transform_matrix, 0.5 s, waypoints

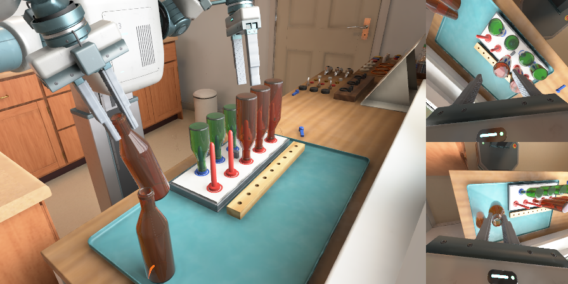R 487 -337 288, 3 29 -96, 21 93 29, 26. L 522 36 283, 21 -12 -97, -77 60 -24, 88. Base. Camera 909 -606 498, -55 69 -47, 80 60 -5
right matrix: -0.977 0.209 0.027 0.487 0.208 0.933 0.294 -0.337 0.036 0.293 -0.955 0.288; gripper: 0.026
left matrix: -0.608 -0.767 0.205 0.522 -0.794 0.595 -0.125 0.036 -0.026 -0.239 -0.971 0.283; gripper: 0.088
base: 0.000 0.000 0.000

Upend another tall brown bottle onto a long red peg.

right matrix: -0.994 0.103 0.041 0.506 0.095 0.603 0.792 -0.272 0.056 0.791 -0.609 0.326; gripper: 0.000
left matrix: -0.606 -0.770 0.200 0.526 -0.686 0.378 -0.622 0.031 0.404 -0.514 -0.757 0.330
